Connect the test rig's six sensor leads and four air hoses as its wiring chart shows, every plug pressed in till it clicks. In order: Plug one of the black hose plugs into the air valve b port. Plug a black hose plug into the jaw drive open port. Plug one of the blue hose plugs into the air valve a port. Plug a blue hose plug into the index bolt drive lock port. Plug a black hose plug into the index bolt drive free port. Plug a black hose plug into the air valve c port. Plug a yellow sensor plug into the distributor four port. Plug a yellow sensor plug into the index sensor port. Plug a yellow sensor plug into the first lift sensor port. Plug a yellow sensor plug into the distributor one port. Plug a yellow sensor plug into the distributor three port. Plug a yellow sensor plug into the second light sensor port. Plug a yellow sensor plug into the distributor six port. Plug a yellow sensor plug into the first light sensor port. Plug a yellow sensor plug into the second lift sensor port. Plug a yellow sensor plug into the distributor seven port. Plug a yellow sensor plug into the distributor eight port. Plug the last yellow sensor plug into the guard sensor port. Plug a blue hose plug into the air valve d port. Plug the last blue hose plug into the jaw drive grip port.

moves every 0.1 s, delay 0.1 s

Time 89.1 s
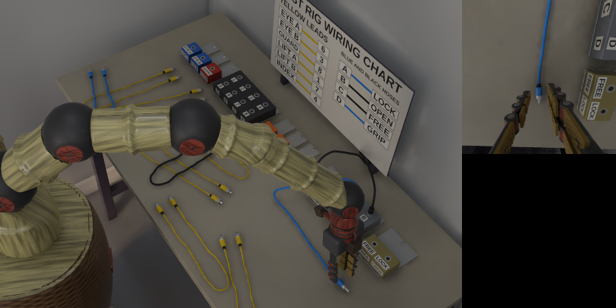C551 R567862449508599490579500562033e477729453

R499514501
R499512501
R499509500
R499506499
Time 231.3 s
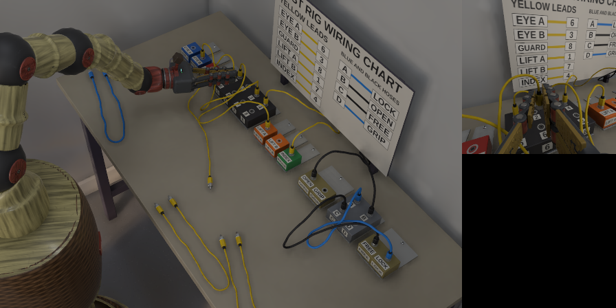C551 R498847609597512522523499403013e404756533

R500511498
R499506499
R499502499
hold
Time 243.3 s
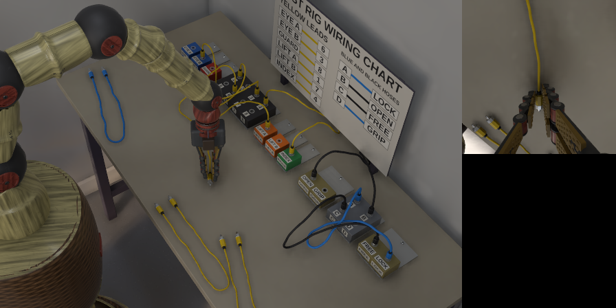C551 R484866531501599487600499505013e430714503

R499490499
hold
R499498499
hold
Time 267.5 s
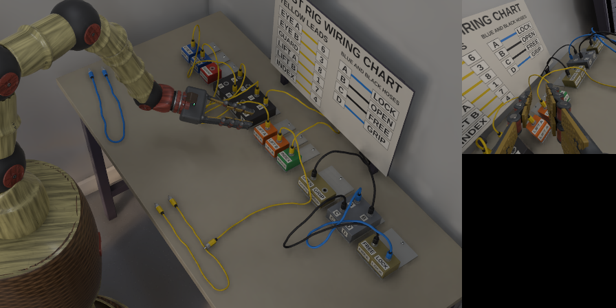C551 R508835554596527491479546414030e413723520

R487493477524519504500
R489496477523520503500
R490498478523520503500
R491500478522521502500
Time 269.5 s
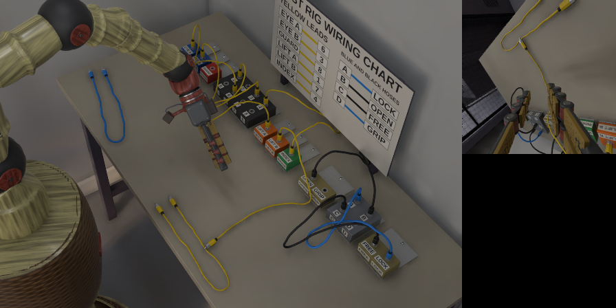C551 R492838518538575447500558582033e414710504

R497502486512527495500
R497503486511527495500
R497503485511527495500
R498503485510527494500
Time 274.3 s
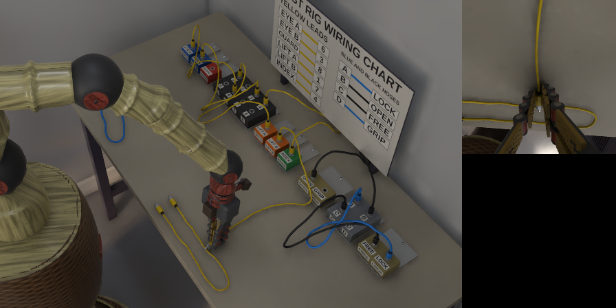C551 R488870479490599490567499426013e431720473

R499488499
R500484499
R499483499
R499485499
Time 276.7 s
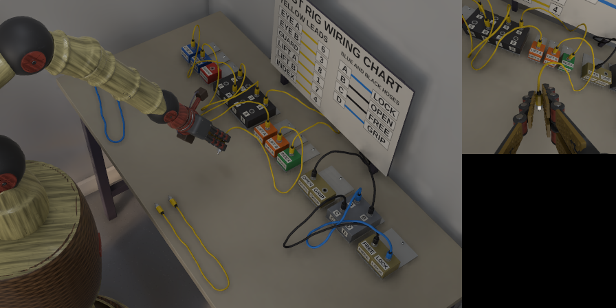C551 R491839540552579533576475440013e399704481

R499487551517495482500
R501488547519503487500
R502489543521511492500
R502488542520516495500
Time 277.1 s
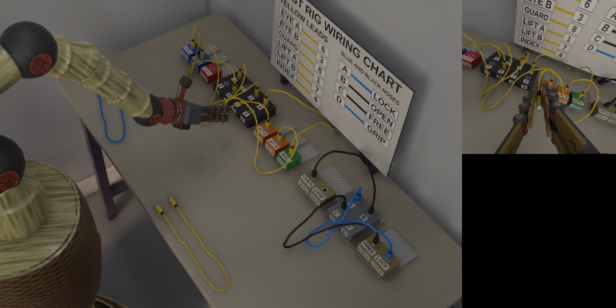C551 R492834562567554551572471436013e399712487

R501489543519518496500
R502489546517518494500
R503492547515517493500
R506501544513517492500
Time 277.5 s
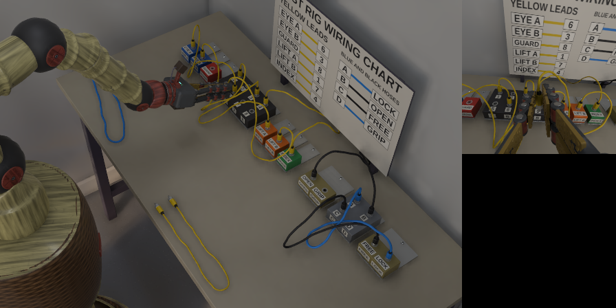C551 R494830581582535545552487415013e400720501

R511511538511518491500e512542562
R515523524508517492500
R519531513506516493500
R517535505504513495500
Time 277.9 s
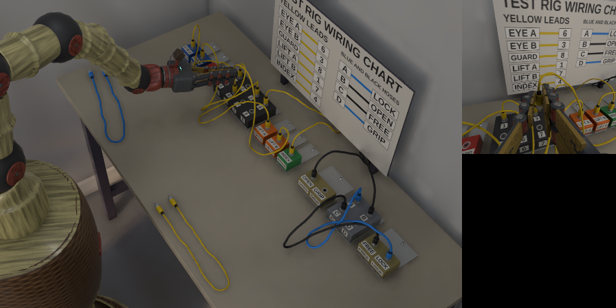C551 R498833597594520527528496404013e404735522

R514532500503509497500
R508525498501505498500
R504522497
R501516498500500500500
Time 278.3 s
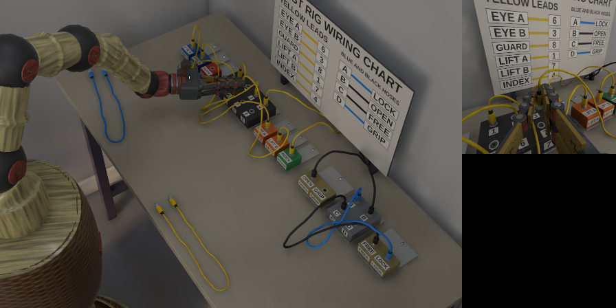C551 R505847599598514514514499401013e408753533

R500511499
hold
R499501498
hold
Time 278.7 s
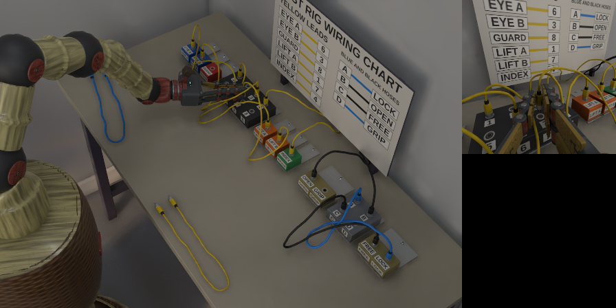C551 R505853599598513513514498401013e409758534

hold
R500502498
R501506498499500499500
R501506498
R500504499
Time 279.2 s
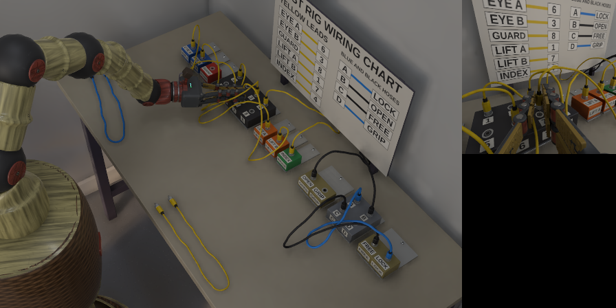C551 R505855599598513513514498401013e409760535

R499502499
R499502498
R499503498
R499506498
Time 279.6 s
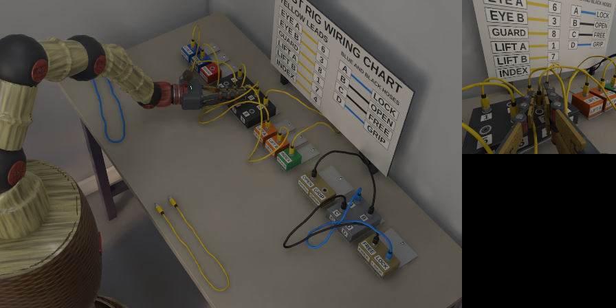C551 R506856599598513513514497401013e410762535

R499507498
R498508498
R498510498
R498512498
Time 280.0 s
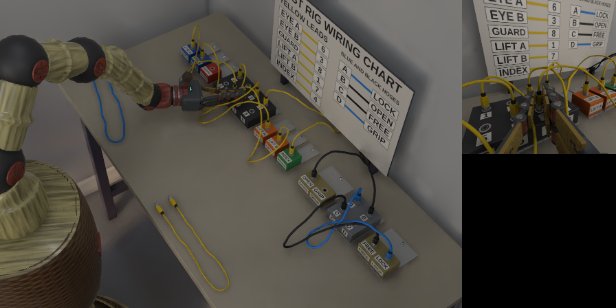C551 R506857599598511513514498401013e410764536

hold
R498507498
R499503498
R499499498
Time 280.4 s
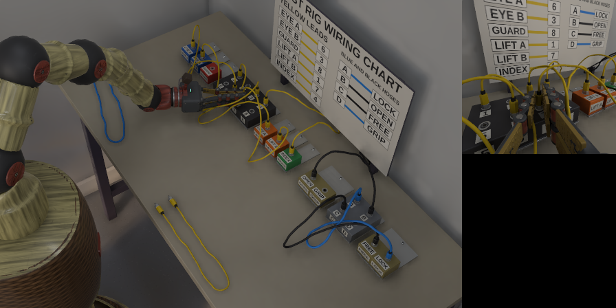C551 R505858599599511513513498401013e410766536

R499498498
R499498498
hold
hold
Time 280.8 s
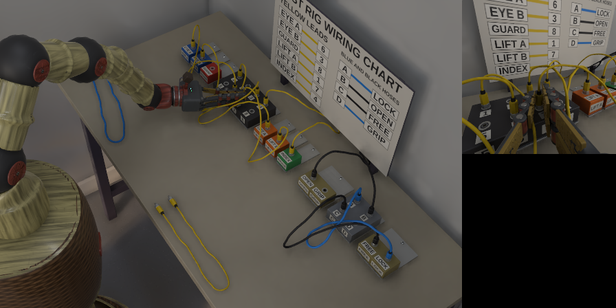C551 R506858599598513513514497401013e410764536

R499498498500500501512
hold
Re494514491
hold
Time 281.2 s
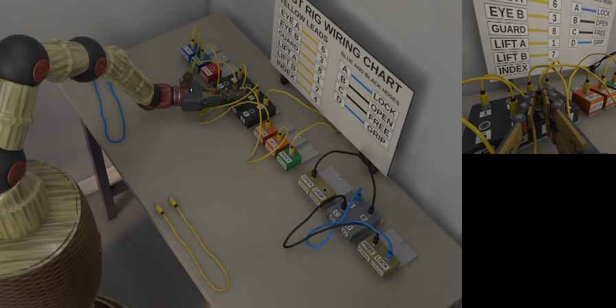C551 R506859599598513513514497401016e410763536

Re495513493
hold
R493496498
R481494497
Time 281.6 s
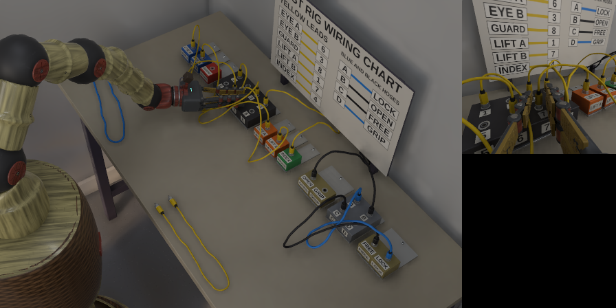C551 R505858599598513513514497401025e409764535

R472486495497498500500e482494489
R470476495492494500500
R474469494486489500500
R479469495480486499500
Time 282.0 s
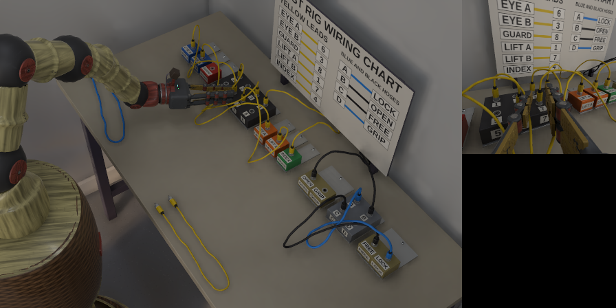C551 R494852597597515518520490403025e403758530

R484473496477484498508
R487476498476484498500
R488478497475484497500
R488480495475484496500
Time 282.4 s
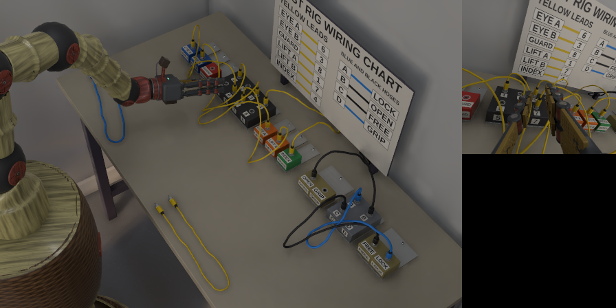C551 R488842596591522534541459418025e400740521

R488482492476484495500
R489484490477483494500
R489488487476483493500
R490491485476484492500
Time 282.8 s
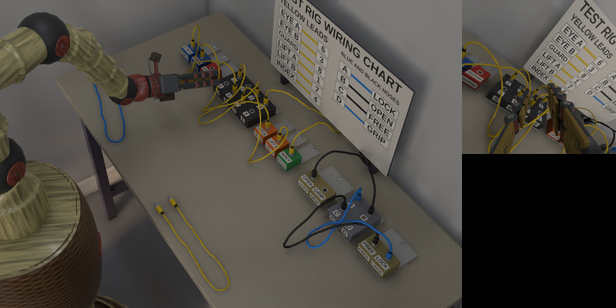C551 R483835593583530547553432450033e398727512

R490493486477484492500
R491495485478483491500
R492496485478483490500
R493498484478483490500
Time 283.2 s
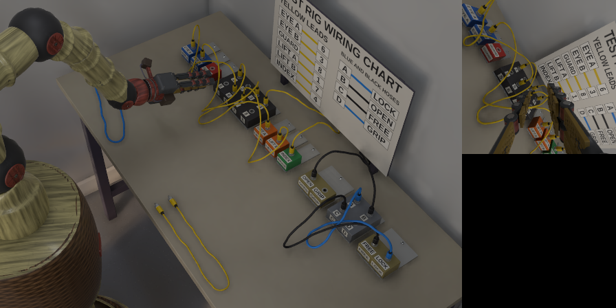C551 R478833587575538554551415489033e398718505

R493498484479483489500
R493499483479483489500
R493499484479484488500
R494499485480483488500
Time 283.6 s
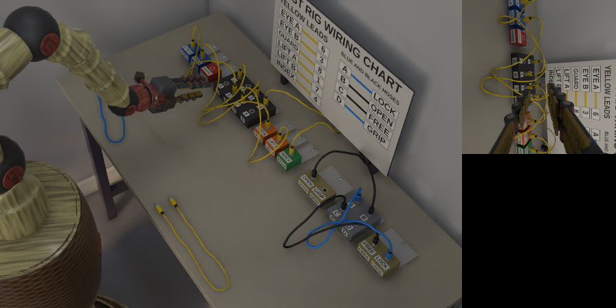C551 R475833581567545559534411529033e398712499

R494501484481483487500
R494501483480483487500
R494500484480483488500
R495500484480483488500
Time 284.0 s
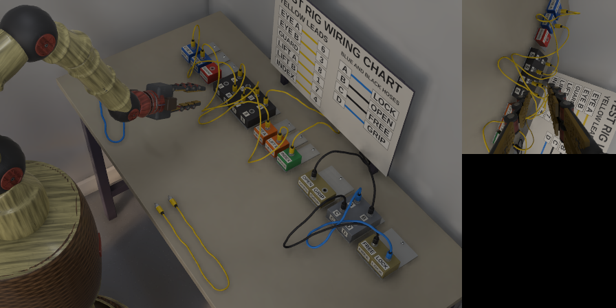C551 R473834574560551561507420560033e398708494

R495502482479484489500
R495501480478485489500
R494501479478485490500
R494501479478484490500
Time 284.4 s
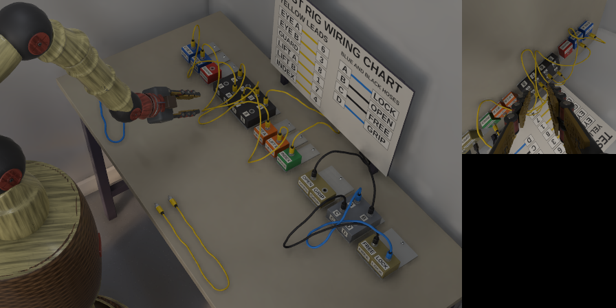C551 R471836567555561558478444580033e398703490

R495501479478484491500
R495502479478483491500
R496502479478482492500
R496502479478482493500
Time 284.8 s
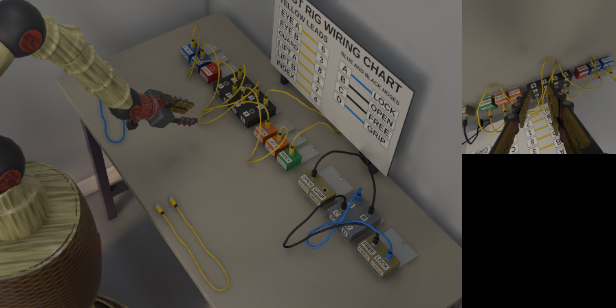C551 R468837558550571549452476584033e396698487

R496502479479481493500
R496502479480480494500
R497502479480480495500
R497502479481479496500
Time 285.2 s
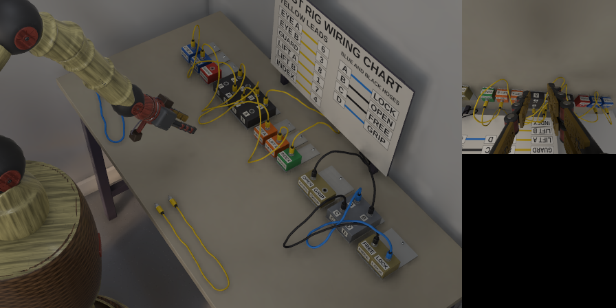C551 R467838550544580540428505569033e396694485

R497503478481478497500
R497502478482478497500
R498502478482477498500
R498503477483477499500
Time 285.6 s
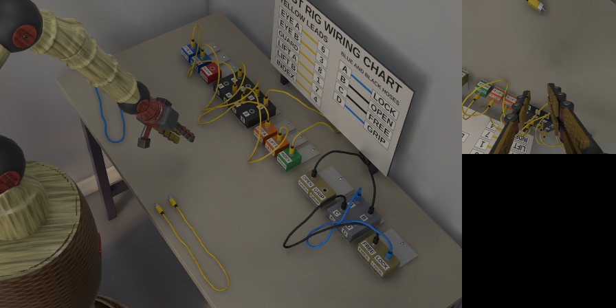C551 R465840541536588530411523538033e396692483

R498504478484477500500
R498504479486477501500
R498503479487477501500
R497504478487476502500
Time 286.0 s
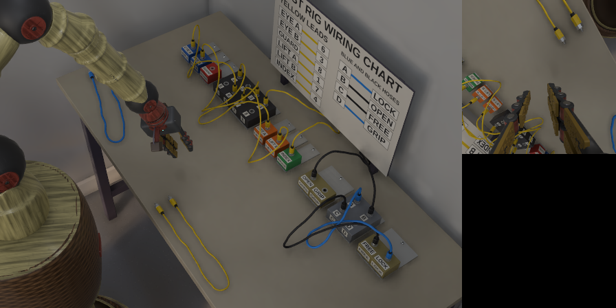C551 R464842533526594520404527500033e401688485

R497505476487476503500
R496507474488476504500
R496508472490479506500
R494513468495488509500
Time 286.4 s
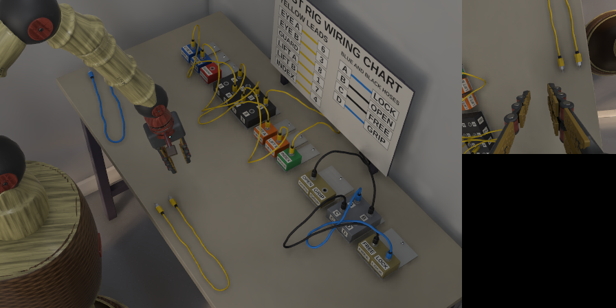C551 R463845523516598511410519462033e405688485

R493516465499497512500
R492520467501499512500
R495523476502495509500
R496525485501491506500
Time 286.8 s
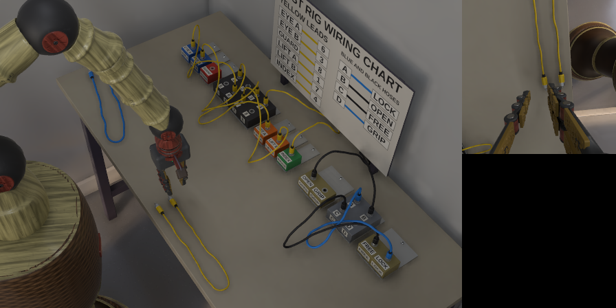C551 R460853510499599511411504454033e413692482

R499520493500491503500
R499513497500493501500
R499505499
hold
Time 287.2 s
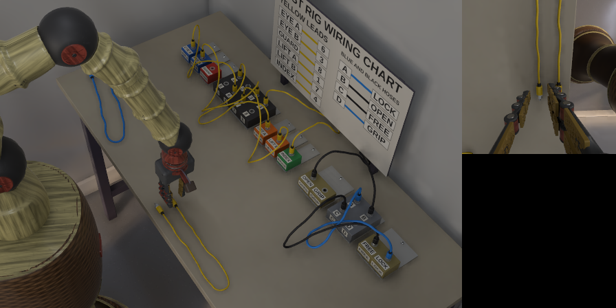C551 R460861507492599511417500444033e420699482

hold
R500498499500500500500
hold
hold
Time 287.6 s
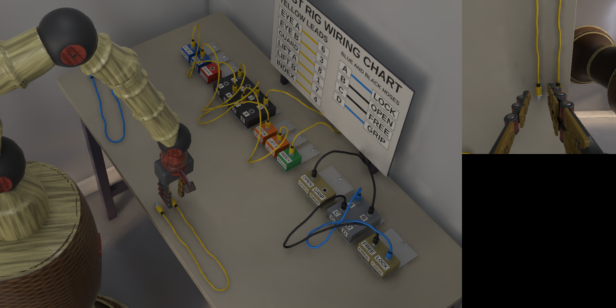C551 R460861507493599511417500444033e421699482

hold
R499503499
R499509499
R499513500
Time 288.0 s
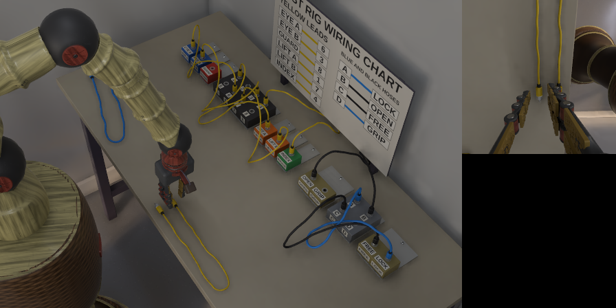C551 R460863507493599511417500444033e421700482

R499513500
R499512499
R499510499
R499507499
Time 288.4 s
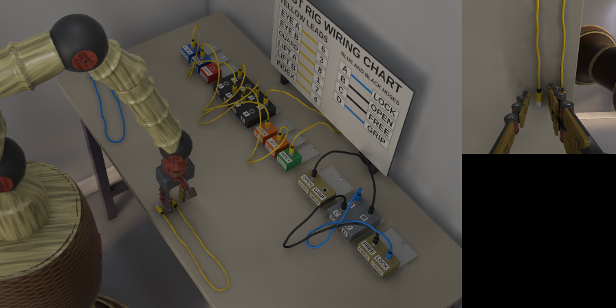C551 R460869508493599511417500444033e424704483

R499504499
R499502499500500500467
hold
hold
